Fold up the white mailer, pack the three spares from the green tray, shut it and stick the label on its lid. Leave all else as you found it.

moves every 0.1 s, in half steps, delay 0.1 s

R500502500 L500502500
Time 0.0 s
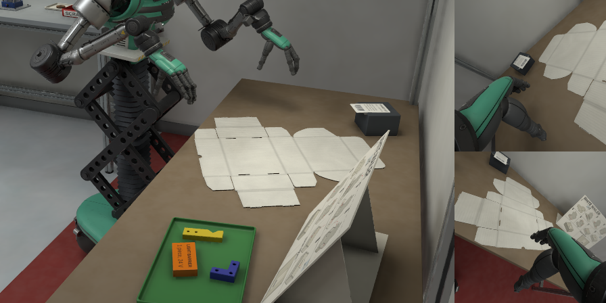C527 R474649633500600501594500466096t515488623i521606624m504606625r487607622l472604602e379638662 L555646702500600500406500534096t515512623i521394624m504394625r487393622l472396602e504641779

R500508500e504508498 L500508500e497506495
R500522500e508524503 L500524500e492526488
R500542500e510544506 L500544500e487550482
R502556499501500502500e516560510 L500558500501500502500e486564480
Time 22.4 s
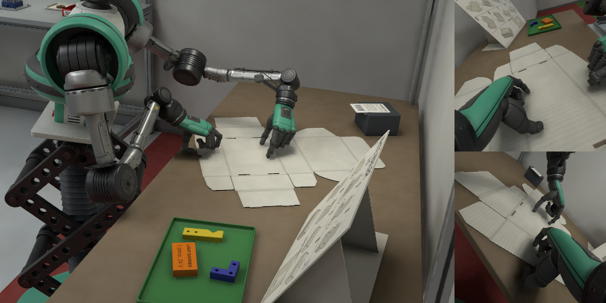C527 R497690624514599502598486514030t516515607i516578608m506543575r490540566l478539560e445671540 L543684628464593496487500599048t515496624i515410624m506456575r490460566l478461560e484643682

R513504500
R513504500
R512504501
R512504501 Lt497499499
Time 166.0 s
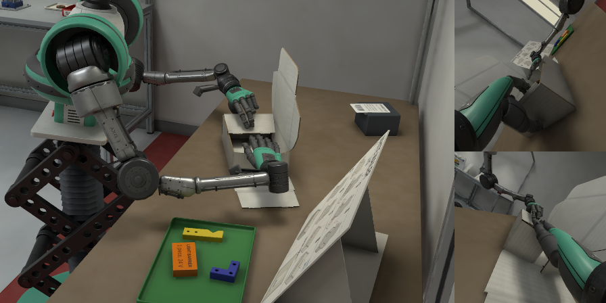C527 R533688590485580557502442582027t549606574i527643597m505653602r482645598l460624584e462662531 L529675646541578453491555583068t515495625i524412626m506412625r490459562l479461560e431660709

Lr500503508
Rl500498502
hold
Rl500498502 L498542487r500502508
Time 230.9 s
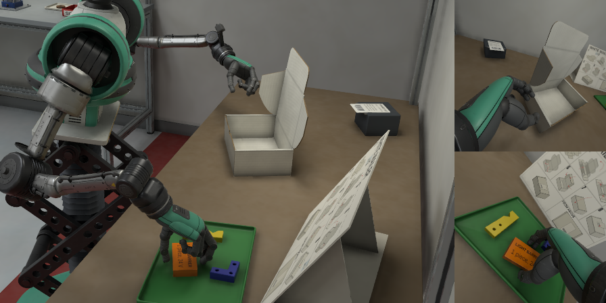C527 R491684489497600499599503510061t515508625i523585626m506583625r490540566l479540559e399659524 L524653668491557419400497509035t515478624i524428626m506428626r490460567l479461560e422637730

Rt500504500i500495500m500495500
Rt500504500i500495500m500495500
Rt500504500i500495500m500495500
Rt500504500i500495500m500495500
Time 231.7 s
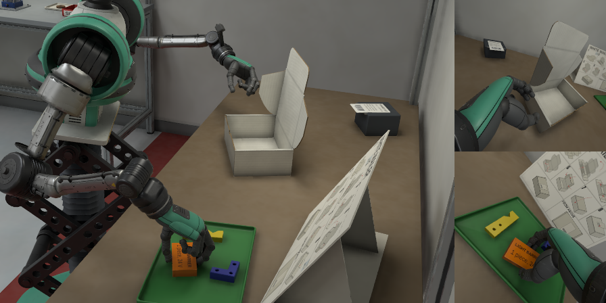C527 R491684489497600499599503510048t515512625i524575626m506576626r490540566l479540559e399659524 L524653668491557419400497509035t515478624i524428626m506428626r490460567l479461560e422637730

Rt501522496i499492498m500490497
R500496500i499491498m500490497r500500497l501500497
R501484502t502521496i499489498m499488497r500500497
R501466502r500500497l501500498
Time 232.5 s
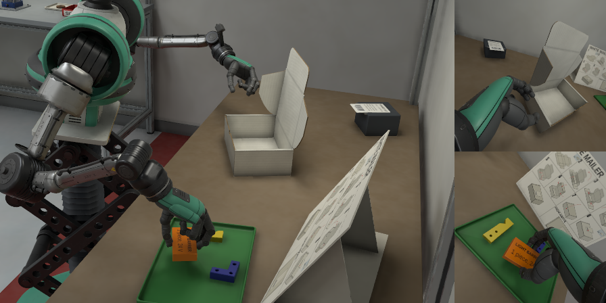C527 R491674489498600499599503510044t516515624i524574625m506574625r490540560l479540554e400658521 L524653668491557419400497509035t515478624i524428626m506428626r490460566l479461560e422636730

R500488500
hold
Rr499501499l500501499
hold
R500500500
R500488500r500501499l500501499
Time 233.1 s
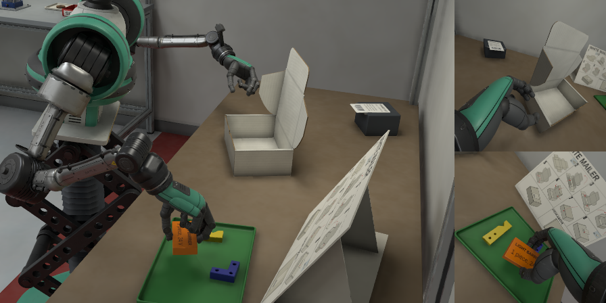C527 R491671489497600499599503510044t516515624i524574625m506574625r490541557l478541552e401657519 L524653668491557419400497509035t515478624i524428626m506428626r490460567l479461560e422637730

R503472501
R504450505500498500500
R510436515500492500500r500502499
R523444542500480500500
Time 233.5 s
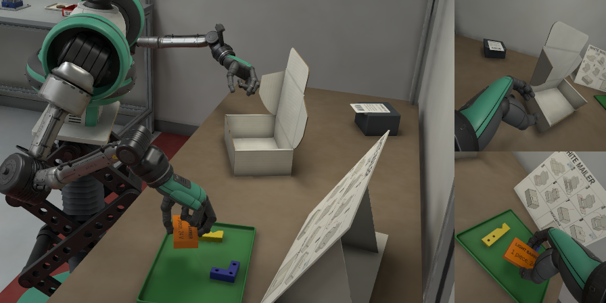C527 R492665490498600499599503510044t516515624i524574625m506574625r490542556l478542551e403656516 L524653668491557419400497509035t515478624i524428626m506428626r490460566l479461560e422637730

R541462571501466502500
R558484601501452502500
R569498618503442501500
R572506629503438501500
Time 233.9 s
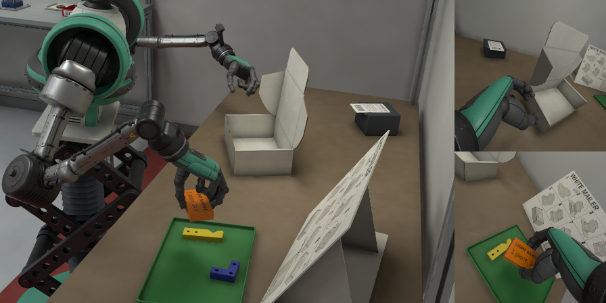C527 R499656502497600498595503531044t516515624i524574625m506574625r490543556l478542551e410653508 L523653668491557419400497509035t515478624i524428626m506428626r490460567l479461560e422636730

R575506630504436498500
R576506632504436498500e603464456
R575506630504436500500e617460465
R570506626503438501500e627464482
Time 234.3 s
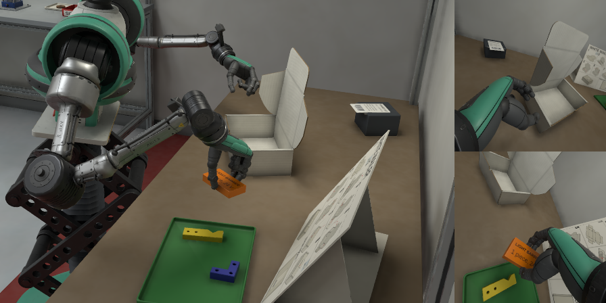C527 R514657528497600499573503568044t516515624i524574625m506574625r490543556l478542551e427647498 L523653667491557419400497509035t515478624i524428626m506428626r490460567l479461560e422636730

R569506622504442498500e630480510
R568506625504444498500e633504544
R567504632505444497500e636516574
R553504641504450498500e621518588
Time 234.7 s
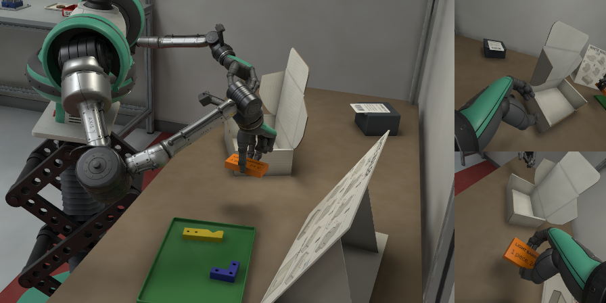C527 R528658552496600498540503592044t516515624i524574625m506574625r490543556l478542551e453642499 L524653667491557419400497509035t515478624i524428626m506428626r490460567l479461560e422637730

R536506647504460498500
R518506651503470496500
R504506654503478496500
R498506655501482497500
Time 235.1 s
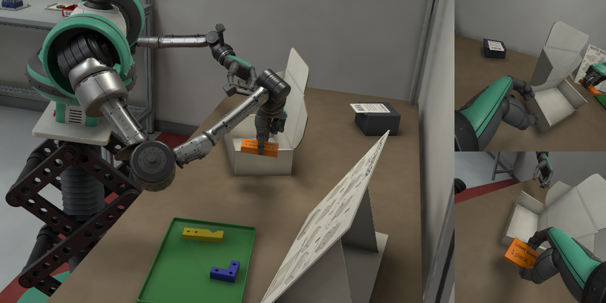C527 R536659581496600498512502599044t516515624i524574625m506574625r490543556l478542551e474645517 L524654668491557419400497509035t515478624i524428626m506428626r490460567l479461560e422636730

R496506656502484499500
R498506655502484499500
R497506653504484498500
R495512636504484498500
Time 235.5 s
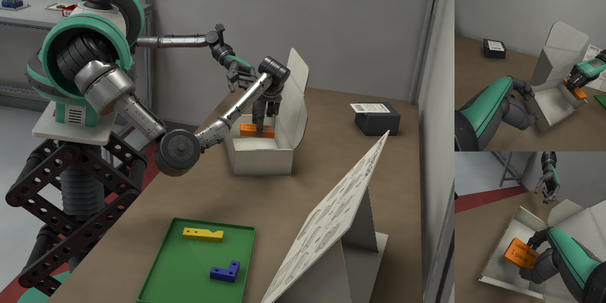C527 R536660611496600498500502600044t516515624i524574625m506574625r490543556l478542551e485646536 L524653668491557419400497509035t515478624i524428626m506428626r490460567l479461560e422637730

R494520614504488498500e529478568
R496546578502492499500e513488540
R497572544
R496590520502498499500
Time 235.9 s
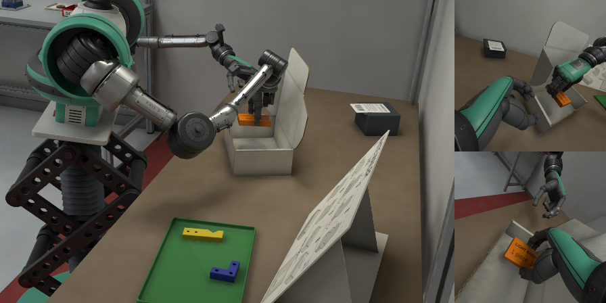C527 R535665633497600498491502600044t516515624i524574625m506574625r490543556l478542551e490642550 L524653668491557419400497509035t515478624i524428626m506428626r490460567l479461560e422637730

R499586507
R499570503
R498554501
R498540501
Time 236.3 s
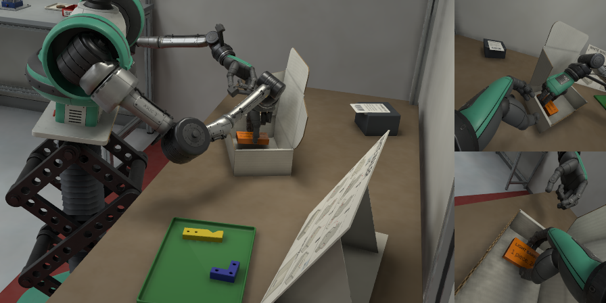C527 R535681635497600498490501600044t516515624i524574625m506574625r490543556l478542551e487647552 L524653668491557419400497509035t515478624i524428626m506428626r490460567l479461560e422637730

R497528499
R500516500
hold
hold
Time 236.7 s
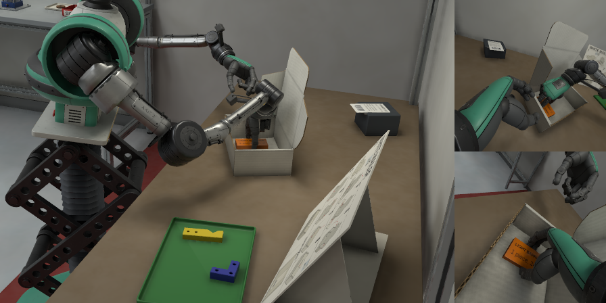C527 R534685636498600499491501600044t516515624i524574625m506574625r490543556l478542551e486649552 L523653667491557419400497509035t515478624i524428626m506428626r490460567l479461560e422636730

R503504501500500500500
hold
Rt500521497
R500504500
R500502500
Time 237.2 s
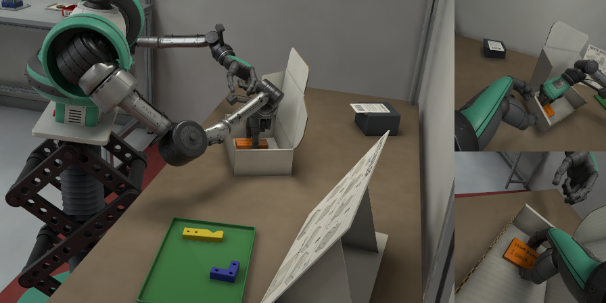C527 R535685636498600499490501600044t516514624i524574625m506573625r490543556l478542551e486649552 L523653668491557419400497509035t515478624i524428626m506428626r490460567l479461560e422637730

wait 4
R500502500
hold
hold
hold
Rt500515498i499494499m500494498
Rt500503500i500499500m500498500
Rt500499500i500501500m500501500
Rt500499500i500501500m500501500
Rt500498500i500502500m500502500
Rt500498500i500502500m500502500
Rt500495500i500506500m500507500r500499502l500499501
Rt499497500i500506500r500496504l501498505
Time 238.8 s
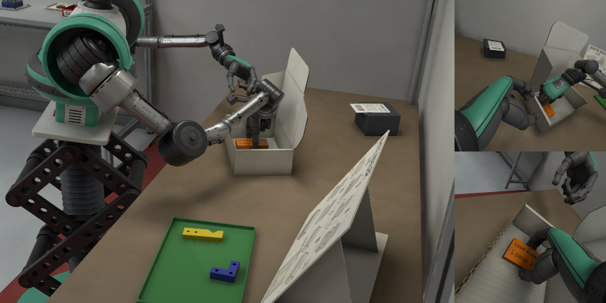C527 R535685636498600499491501600050t516511624i524577625m507576625r490543556l478542551e486649552 L524653668491557419400497509035t515478624i524428626m506428626r490460566l479461560e422637730

Rt499500500r500499505l500499503
Rm500503500r500499503l501498505
R500498500t500502500r500501505l500500503
R499490498
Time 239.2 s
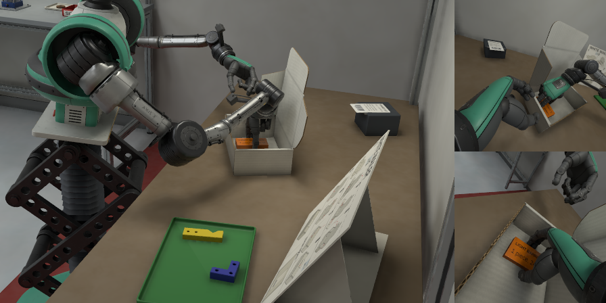C527 R535685636498600499491501600058t515509624i524582625m507582625r490541560l478541555e486649552 L524653668491557419400497509035t515478624i524428626m506428626r490460567l479461560e422637730

R499470498l500500502
R501430497r500500502
R502400495m500499500
R502396481500502500500r500499501l500499501
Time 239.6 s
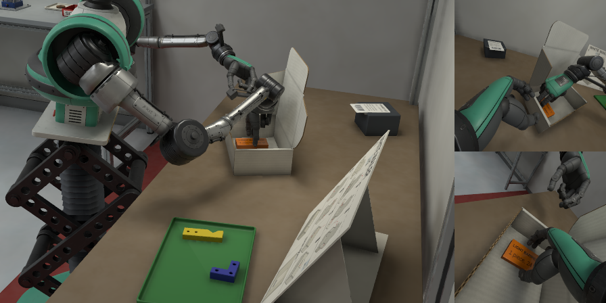C527 R535678636498600499490501600058t515510624i524582625m507584625r490541564l478540558e487647551 L524653668491557419400497509035t515478624i524428626m506428626r490460567l479461560e422637730

R502420454498506501500r500499501
R504452413498510501500
R504480376498514501500l501500501
R503494352501516502500
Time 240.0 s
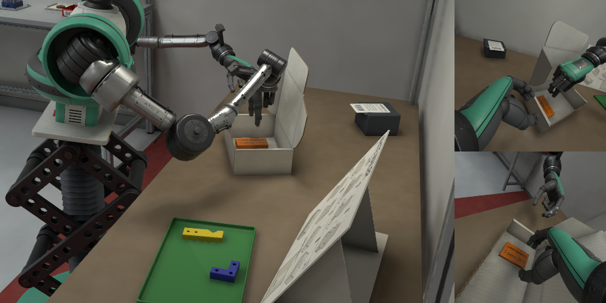C527 R535661627498600499494501600057t515510624i524582625m507583625r490540566l478539559e489643545 L524654668491557419400497509035t515478624i524428626m506428626r490460566l479461560e422637730

R503498343499516503500
R505498342498516501500
R503498343498516501500
R497500343498516501500
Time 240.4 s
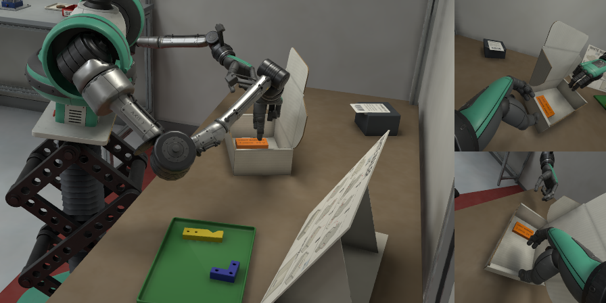C527 R536659597498600499505501600057t515510624i524582625m507583625r490540566l479539560e480644524 L524653667491557419400497509035t515478624i524428626m506428626r490460567l479461560e422637730

R485500342499514503500
R465500346
R444498354
R423500362498498501500
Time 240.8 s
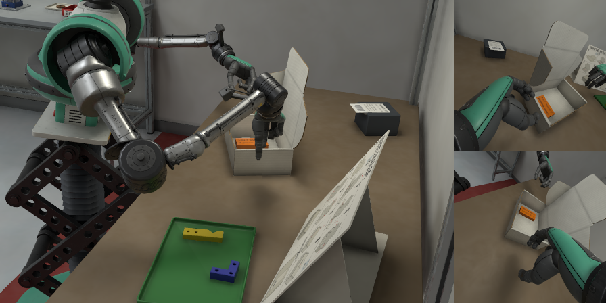C527 R533658566498600500515501599057t515510624i524582625m507583625r490540566l479539560e466641505 L524653668491557419400497509035t515478624i524428626m506428626r490460566l479461560e422637730

R414500370499494503500
R416500383499492503500e391448442
R423498393499494503500e405476470
R423500393499494503500e413512496
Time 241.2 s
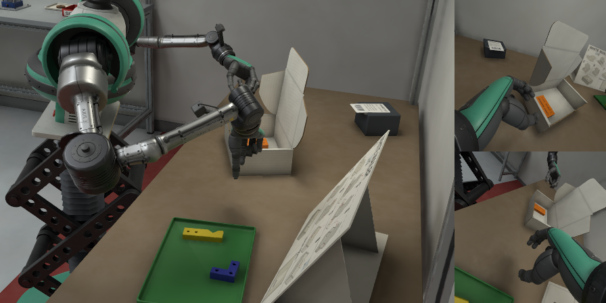C527 R517657540498600500512501599057t515510624i524582625m507583625r490540566l479539560e443631490 L523653667491557419400497509035t515478624i524428626m506428626r490460567l479461560e422637730

R420504386499494503500e418528509
R428518399499494503500e426514507
R448536425e445506507
R471548459e468506507
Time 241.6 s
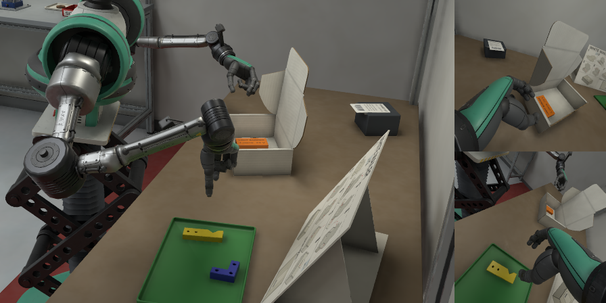C527 R502658519499600500509500600057t515510624i524582625m507583625r490540566l479539560e426635491 L524653668491557419400497509035t515478624i524428626m506428626r490460567l479461560e422637730

R487550482e483510506
R497536495
R500518500
R500506500
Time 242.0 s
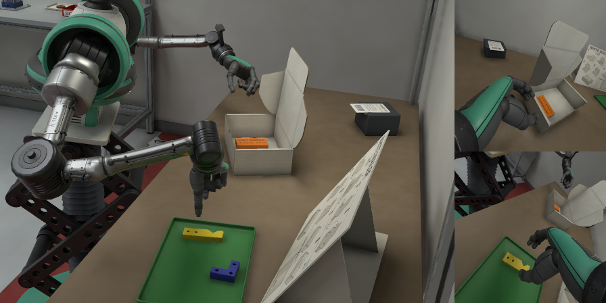C527 R498666514498600499508501600057t515510624i524582625m507583625r490540566l479539560e421637492 L524654668491557419400497509035t515478624i524428626m506428626r490460567l479461560e422637730

hold
hold
R500512500500498500500t500504500i500496500m500496500
R502522499500496500500t500505500i500495500m500495500
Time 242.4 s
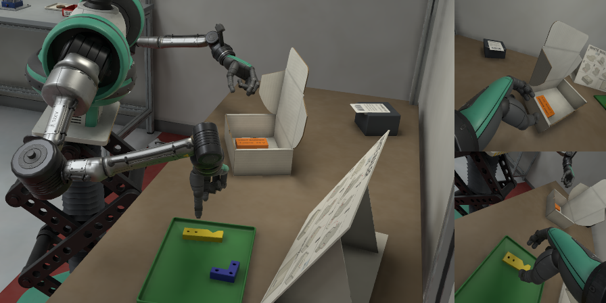C527 R498666514497600499508501600057t515511624i524582625m507583625r490540566l479539560e421637492 L523653668491557419400497509035t515478624i524428626m506428626r490460566l479461560e422637730

R504538498500494500500t500505500i500495500m500495500
R504550498500492500500t500502500i500499500m500499500
R504558498t500508499i500496500m500496499r500500499l500500498
R502558499500496500500t500501500i500499500m500499500r499500500l500500499
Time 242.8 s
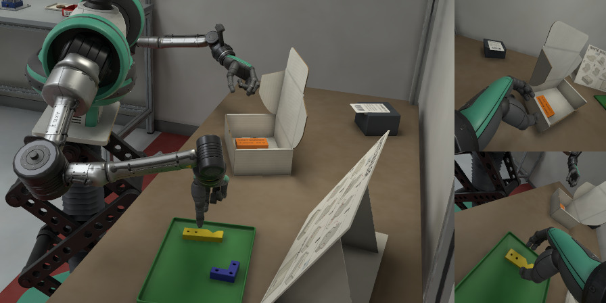C527 R499674513497600499503501600047t515515624i524578625m507578625r490540566l479539560e421637492 L524653668491557419400497509035t515478624i524428626m506428626r490460566l479461560e422637730

R500550500t500508499i500495500m500495499r500500499l500500499
R498538501t500498500i500501500m500501500r500500501l500500501
R500528500
R500520500m500503501
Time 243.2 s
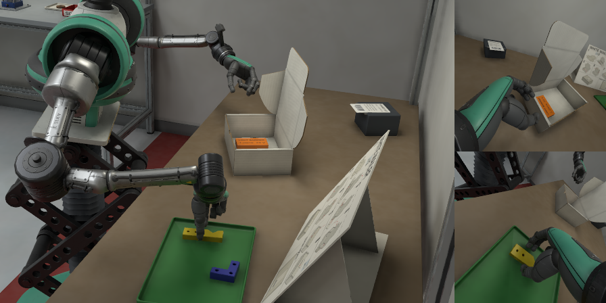C527 R499683513497600499502501600040t515520624i524575625m507575625r490540566l479539559e421639493 L524653668491557419400497509035t515478624i524428626m506428626r490460567l479461560e422637730

hold
hold
R500502500
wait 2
Rt500505500i500495500m500495500
hold
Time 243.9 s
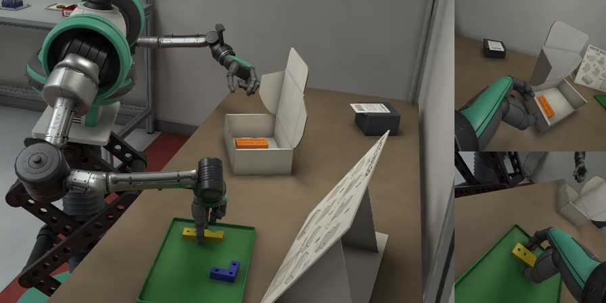C527 R499685513497600499502501600045t515517624i524577625m507577625r490540566l479539560e421639494 L524653668491557419400497509035t515478624i524428626m506428626r490460567l479461560e422637730

Rm500495500
Rt500504500i500495500m500495500
Rm500495500
Rt500503500i500495500m500495500
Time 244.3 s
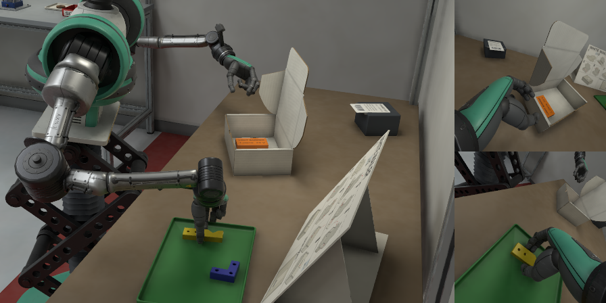C527 R499685513497600499502501600032t515523624i524570625m507570625r490540566l479539560e421639494 L524653668491557419400497509035t515478624i524428626m506428626r490460567l479461560e422637730

Rt500503500i500495500m500495500
Rt500503500i500495500m500495500
Rt500499500i499500500m500495500
Rt499500500i500499500m500499500
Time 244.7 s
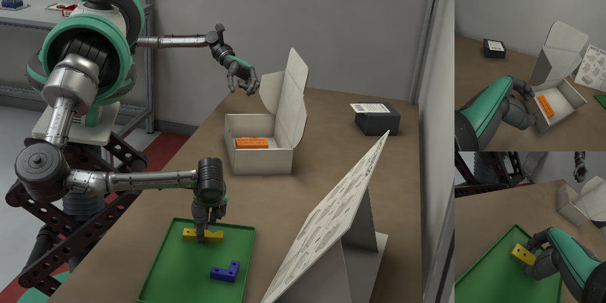C527 R499685513497600499502501600026t515525624i524566626m507565626r490540566l479539560e421639494 L524653668491557419400497509035t515478624i524428626m506428626r490460566l479461560e422637730

Rt500508498i499496499m500497498r500500499l500500499
Rt501517496i499492498m499494497r500500497l501500497
Rt502521494i499490497m499491496
Rr500500497
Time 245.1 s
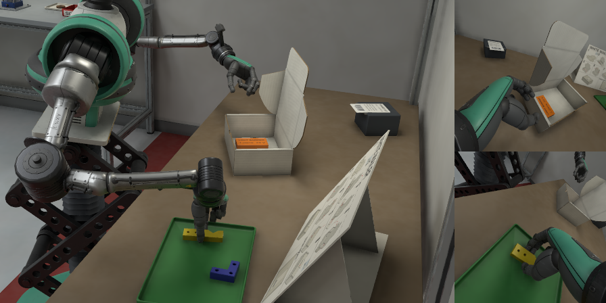C527 R499685513497600499502501600024t515526624i523565625m506564625r490540564l479539558e421639494 L524653667491557419400497509035t515478624i524428626m506428626r490460567l479461560e422637730

R500496500i499489497m500490496r500500497l501500497
R500484500t502519495
R500466500r500500497
R500446500r500500497l500500498
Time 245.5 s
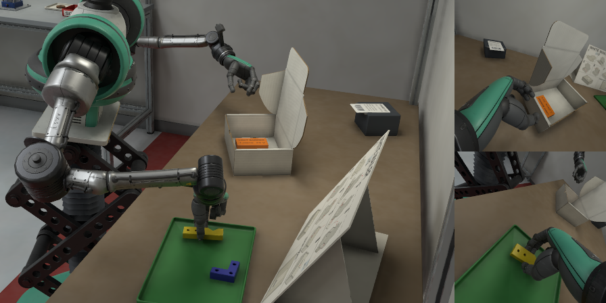C527 R499683513497600499502501600023t515526624i524564625m507564625r490540561l479539555e421639493 L524653667491557419400497509035t515478624i524428626m506428626r490460567l479461560e422637730

R502442499
R502454499
R500474500r500501498l500501498
R500490500
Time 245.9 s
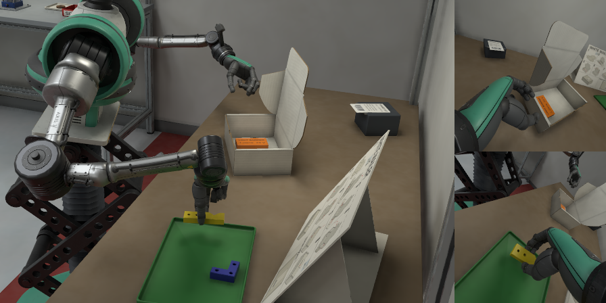C527 R499672513498600499502501600023t515526624i524564625m507564625r490540559l479539553e422637492 L524653668491557419400497509035t515478624i524428626m506428626r490460566l479461560e422637730

R500498500
Rr499501499l500501499
hold
R500500500
R500490500t503520495m499491497r500502499l500501500
R501474502
